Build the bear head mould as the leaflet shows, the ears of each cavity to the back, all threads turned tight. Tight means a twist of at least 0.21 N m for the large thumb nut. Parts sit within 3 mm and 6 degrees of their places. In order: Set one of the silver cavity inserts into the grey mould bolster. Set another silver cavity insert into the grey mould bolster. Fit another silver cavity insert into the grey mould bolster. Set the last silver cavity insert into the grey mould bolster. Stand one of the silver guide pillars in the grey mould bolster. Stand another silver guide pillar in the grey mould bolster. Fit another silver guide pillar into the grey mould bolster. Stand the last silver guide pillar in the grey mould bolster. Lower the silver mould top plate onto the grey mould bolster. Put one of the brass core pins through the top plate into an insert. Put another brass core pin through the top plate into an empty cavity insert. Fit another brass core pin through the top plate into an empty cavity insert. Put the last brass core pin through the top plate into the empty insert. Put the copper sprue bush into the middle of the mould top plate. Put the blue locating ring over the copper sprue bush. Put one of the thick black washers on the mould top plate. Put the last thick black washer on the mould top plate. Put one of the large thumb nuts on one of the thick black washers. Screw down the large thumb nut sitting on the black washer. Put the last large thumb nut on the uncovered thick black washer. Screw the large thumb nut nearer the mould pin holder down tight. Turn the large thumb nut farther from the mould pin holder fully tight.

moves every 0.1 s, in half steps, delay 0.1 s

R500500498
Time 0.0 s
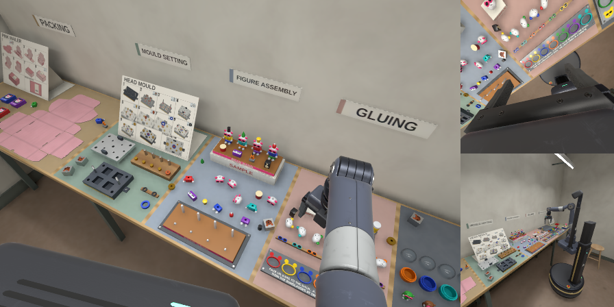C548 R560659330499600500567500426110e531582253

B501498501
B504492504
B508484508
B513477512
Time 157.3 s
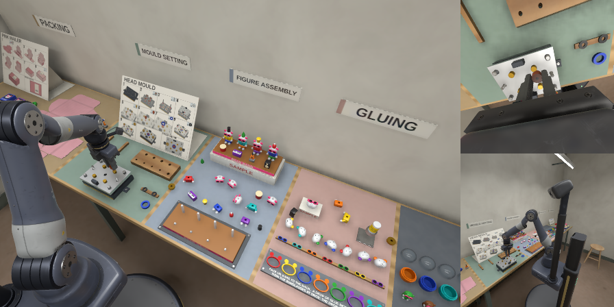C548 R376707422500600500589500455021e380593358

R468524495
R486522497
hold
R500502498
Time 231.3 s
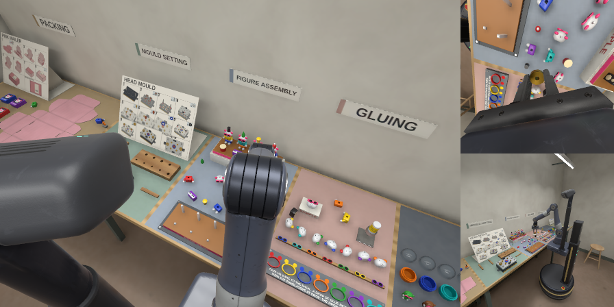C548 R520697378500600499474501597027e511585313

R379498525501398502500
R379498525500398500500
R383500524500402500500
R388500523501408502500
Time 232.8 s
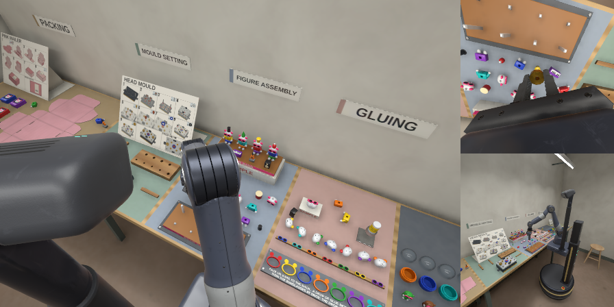C548 R473702387500600501400500495027e492591323

hold
hold
hold
B500502500
B498509500
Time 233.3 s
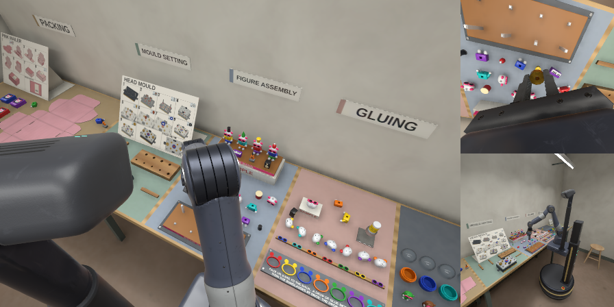C548 R474702387500600501400500495027e492591323

B496519500
B495530500
B493539501
B491546501
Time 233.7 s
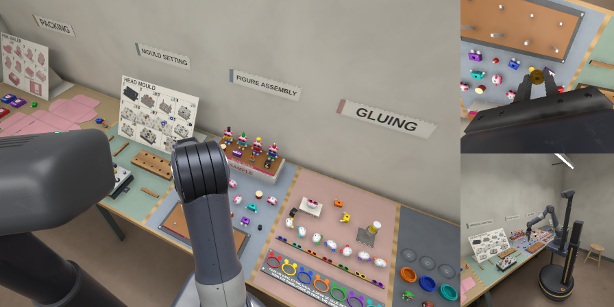C548 R466702389500600501400500495027e485591325

B490553500
B490558500
B489562501
B488565501
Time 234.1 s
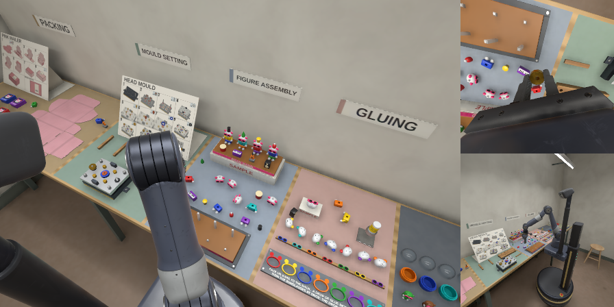C548 R444702395500600501400500495027e462591332

B487566501
B488566500
B489563500
B489559501
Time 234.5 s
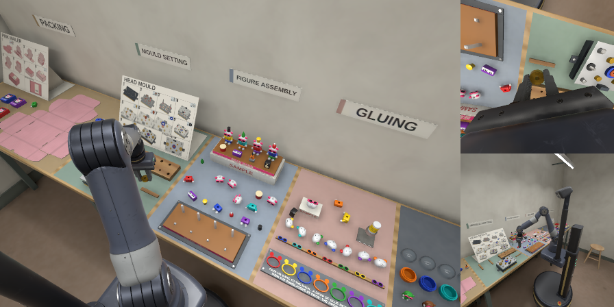C548 R415702404500600501400500495027e434591340

B489555501
B491548500
B493540500
B494531501
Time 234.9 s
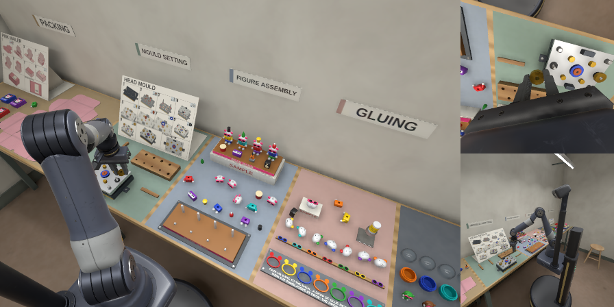C548 R391702410500600501400500495027e410591347

R502498499500500502500 B496522501
B498512500
hold
hold
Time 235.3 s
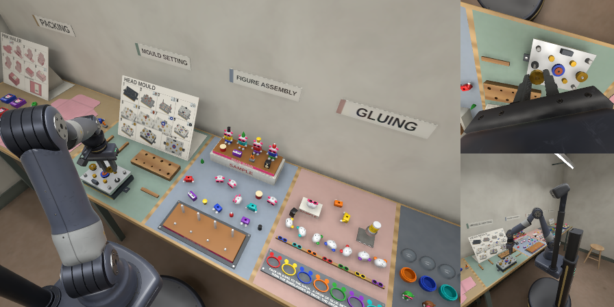C548 R381702413500600500400500495027e400591350

hold
hold
R504504499
R509510496
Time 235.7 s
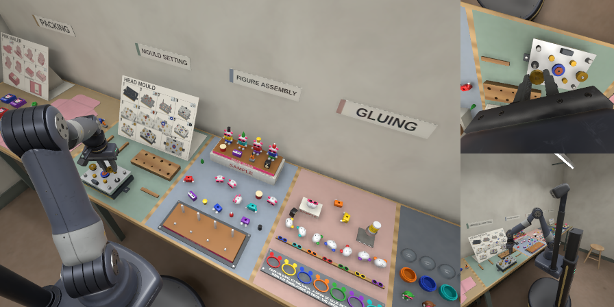C548 R381702413499600500400499495027e400591350

R509512496500502500500
R504510499
hold
R502500499
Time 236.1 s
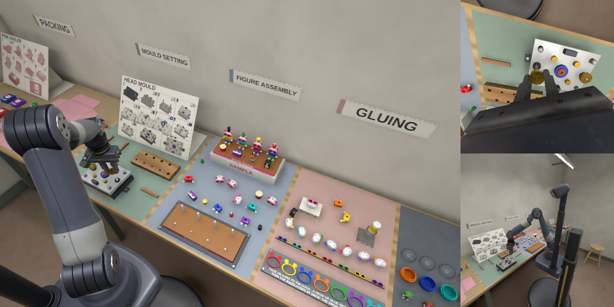C548 R383705413500600500400500496027e400591351

hold
hold
hold
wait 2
R502512499
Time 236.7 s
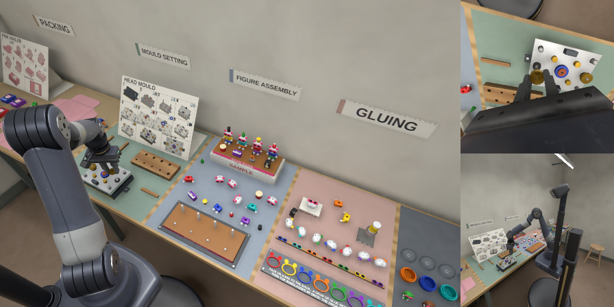C548 R383705413500600500400500496027e400591351

R503526497
R503532497
R500530498
R500522498500500502500
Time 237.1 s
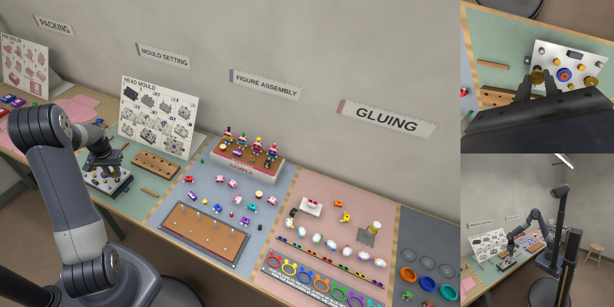C548 R383710413500600500400500496027e400593354

R502514499
R502512499
R500516498
R500510498
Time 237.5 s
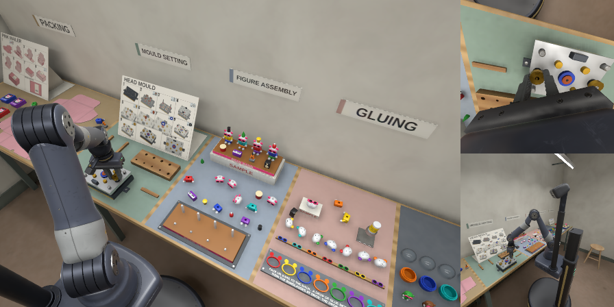C548 R383715413499600500400499496027e399595357

R501502496500504500500
R500500498500522500500
R500500498500548500500
R500500498500578500500
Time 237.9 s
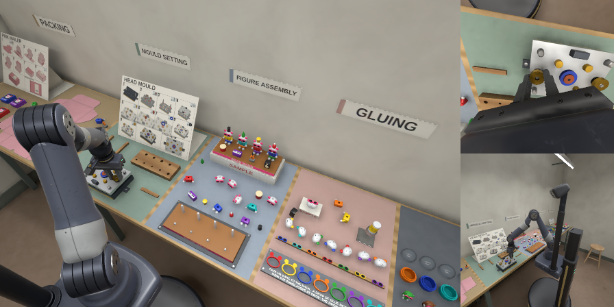C548 R383715413499600500400499508027e399595358

R500500498500598500500
R500500498500608500500
R500500498500610500500
R500500498500612500500
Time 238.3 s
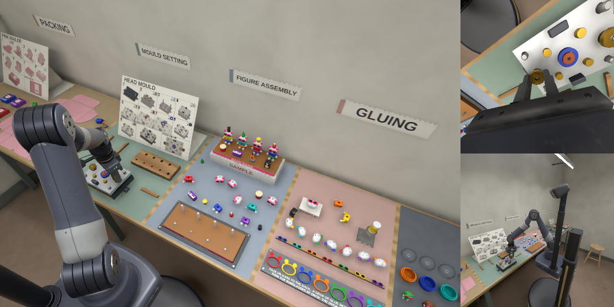C548 R383715413499600500431500573027e399595357

R500500498500612500500
R500498498500610500500
R500498498500610500500
R500498498500612500500
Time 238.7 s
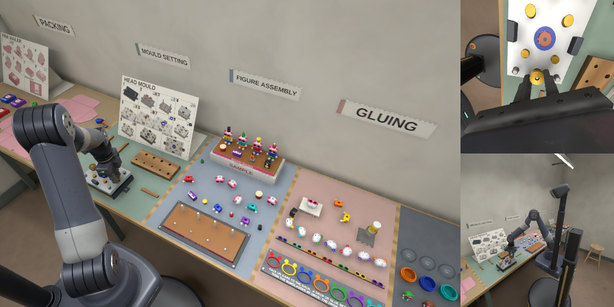C548 R383715413500600500508500600027e399595357

R500498498500606500500
R500498498500580500500
R500498498500552500500
R500498498500540500500
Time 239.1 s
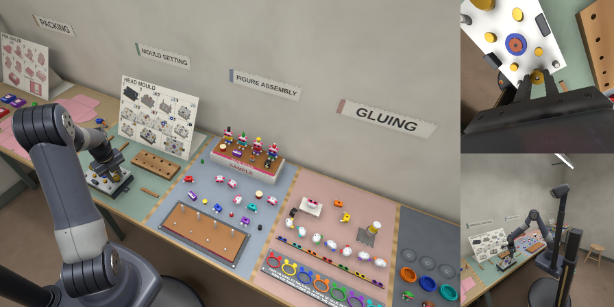C548 R383716413500600500569500572027e399595357

R500498498500536500500
R500498498500536500500
R500498498500540500500
R500498498500566500500
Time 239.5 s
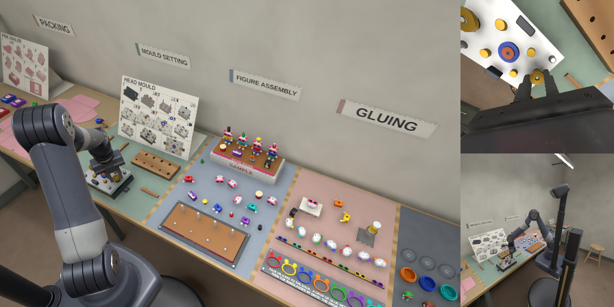C548 R383716413500600500587500549027e399595357

R500498498500596500500
R500498498500608500500
R500498498500610500500
R500498498500610500500
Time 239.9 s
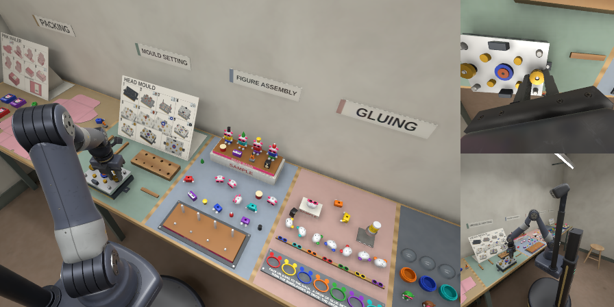C548 R383716413500600499598500481027e399596358

R500498498500610500500
R500498498500610500500
R500498498500610500500
R500498498500610500500
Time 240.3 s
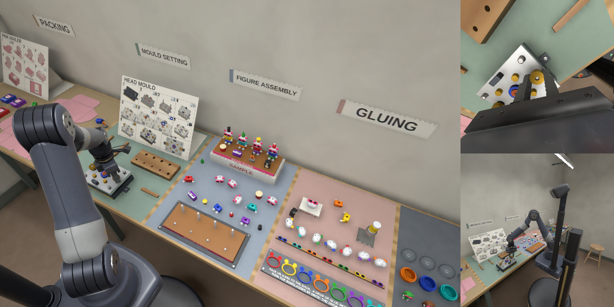C548 R383716413500600499552499414027e399596358

R500498498500610500500
R500498498500612500500
R500498498500610500500
R500498498500610500500
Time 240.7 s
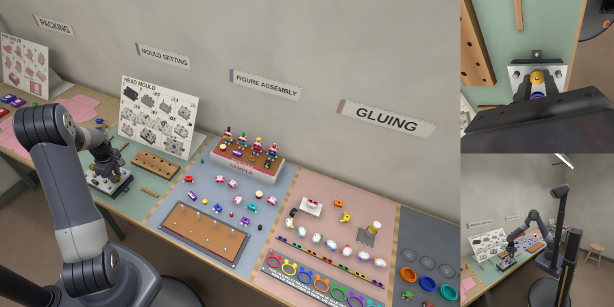C548 R383716413499600499471499404027e399596358

R500498498500606500500
R500498498500588500500
R500498498500564500500
R500498498500534500500
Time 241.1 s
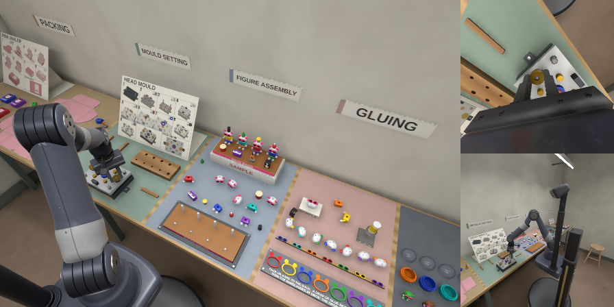C548 R383716413499600499415499447027e399596358

hold
hold
R500498498500476500510
R501498496500450500500
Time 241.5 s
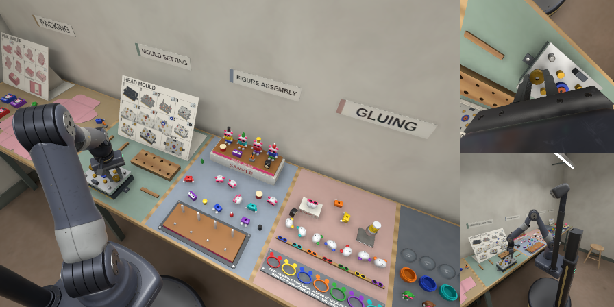C548 R383716413499600500412499453027e399596358

R503498497500422500500
R502498499500400500500
R502498499500390500500
R500498498500390500500
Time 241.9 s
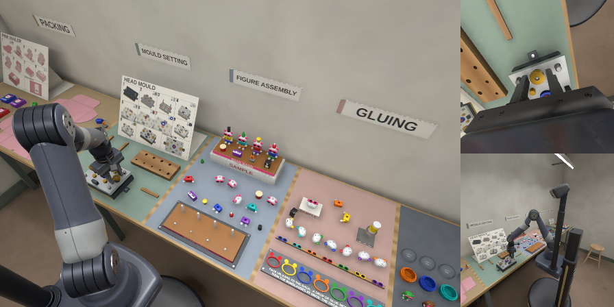C548 R383716413500600499457499410037e399596358

R500498498500390500500
R502498499500388500500
R502500499500390502500
R500500498500390502500
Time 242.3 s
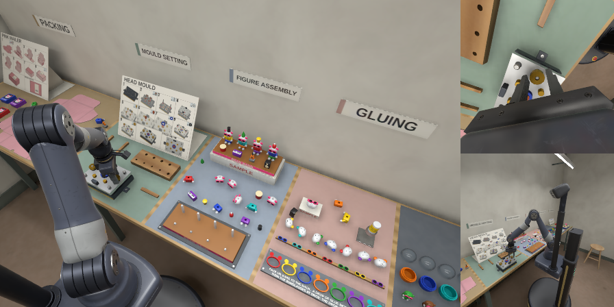C548 R383715413500600499539499408037e399596358

R500498498500390500500
R502498499500388500500
R502498499500388500500
R502498499500388500500
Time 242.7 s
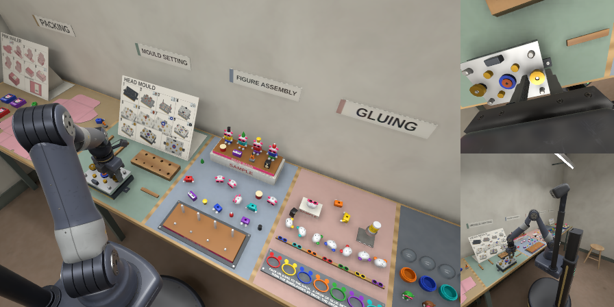C548 R383715413500600499595500468037e399596358

R500498498500390500500
R500500498500390500500
R500500498500390500500
R502498499500390500500
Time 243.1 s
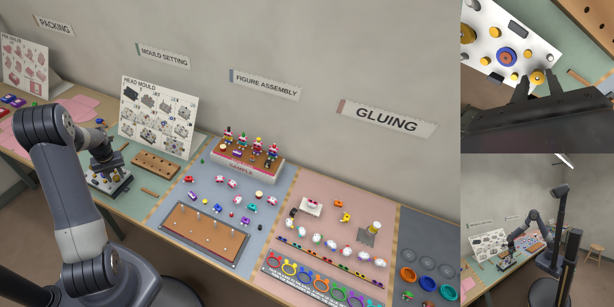C548 R383716413500600499587500549037e399596358

R502498499500388500500
R500498498500390500500
R500500498500390500500
R500498498500390500500
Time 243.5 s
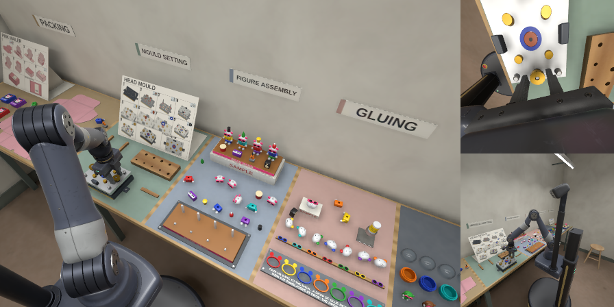C548 R383715413500600500522500598037e399595357

R502498499500390500500
R502498500500388500500
R500500500500388500500
R500500498500388500500
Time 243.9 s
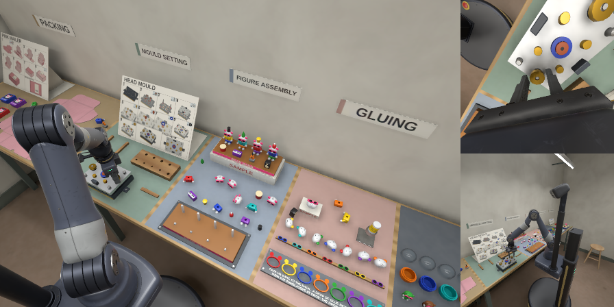C548 R383715413500600500442500581037e399595357

R500498498500390500500
R502498499500394502500
R502498499500414502500
R500498498500442500463
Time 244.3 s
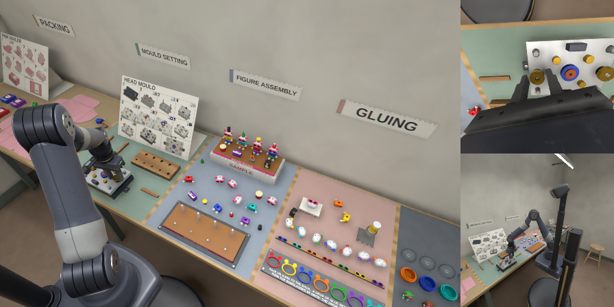C548 R383716413499600500401499514037e399595358

R500498498500490500500
R500500498500538500500
R500500498500576500500
R500500498500598500500
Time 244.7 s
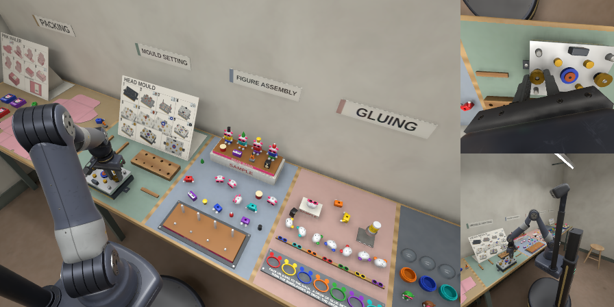C548 R383715413500600499402500519029e399595358

R500500498500610500500
R500500498500612500500
R500500498500612498500
R500500498500610498500
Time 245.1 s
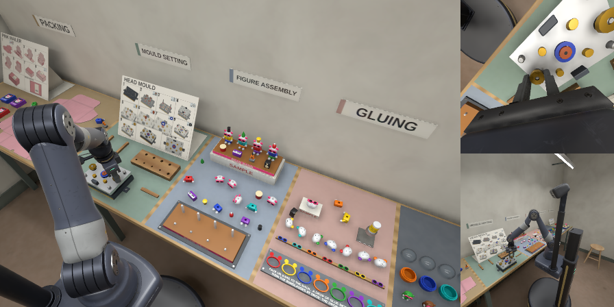C548 R383715413500600499447500585029e399596358

R500500498500610500500
R500500498500610500500
R500500498500612500500
R500500498500612500500
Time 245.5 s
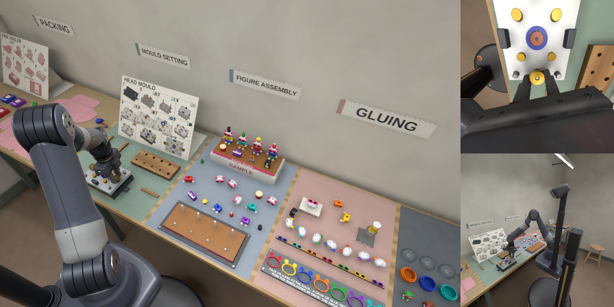C548 R383715413500600499527501596029e399596358

R500500498500612500500
R500500498500610500500
R500500498500610500500
R500500498500612498500
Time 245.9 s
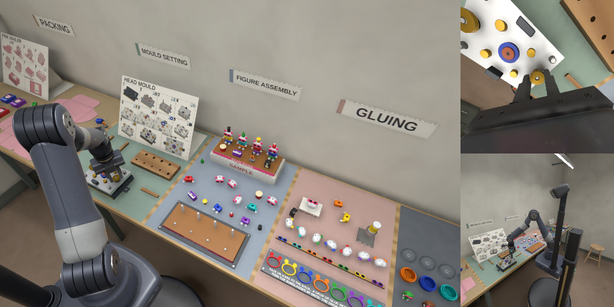C548 R383716413500600499590501543029e399596358

R500500498500610498500
R500500498500610498500
R500500498500610500500
R500500498500610500500
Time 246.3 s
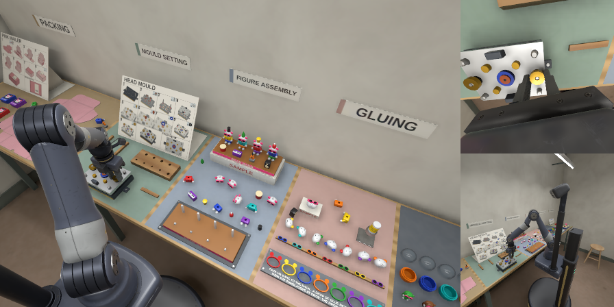C548 R383716413500600499592500461029e399596358

R500500498500610498500
R500500498500610498500
R500500498500612500500
R500500498500612500500
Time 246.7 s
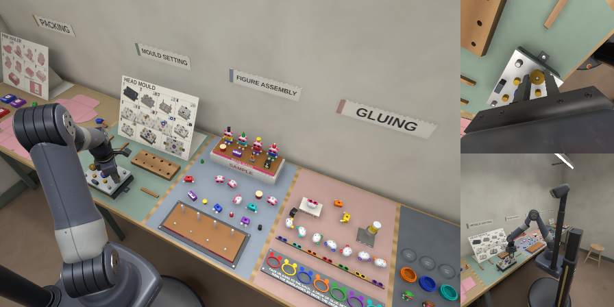C548 R383716413499600499533499406029e399596358

R500500498500612500500
R500500498500610500500
R500500498500610500500
R500500498500606500500
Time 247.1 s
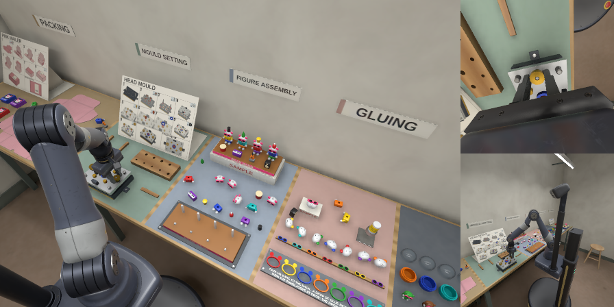C548 R383716413499600499451499413029e399596358

R500500498500588500500
R500500498500564500500
R500500498500534500500
hold
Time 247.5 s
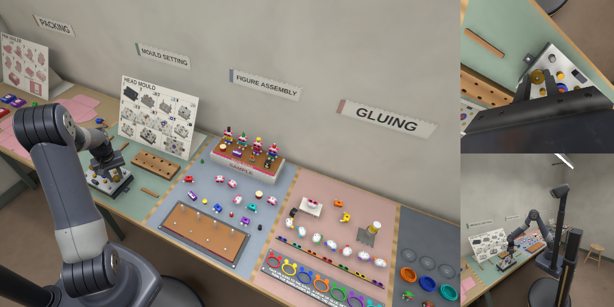C548 R383716413499600500411499454029e399596358

hold
R500500498500476500510
R500500498500450500508
R500500498500422500500
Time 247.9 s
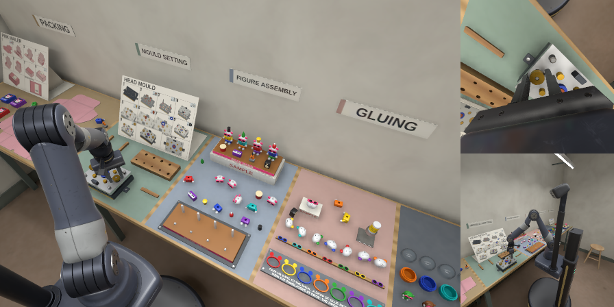C548 R383716413499600499416499445038e399596358

R502498499500400500500
R502498499500390500500
R502498499500390500500
R500498498500390500500
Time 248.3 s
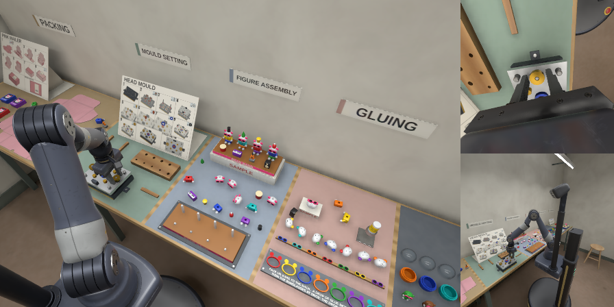C548 R383716413500600499476499403037e399596358

R500498498500388502500
R502498499500388502500
R502498499500390500500
R500498498500390500500
